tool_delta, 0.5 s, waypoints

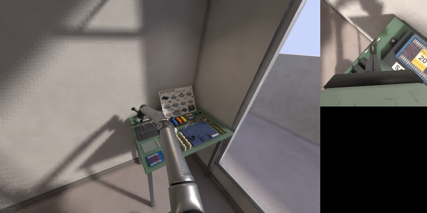R -237 692 791, -45 88 16, 34 0 94, 1. Base. Camera 719, 0 53 85, 100 0 0

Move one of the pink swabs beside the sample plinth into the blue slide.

R373395408479498538499
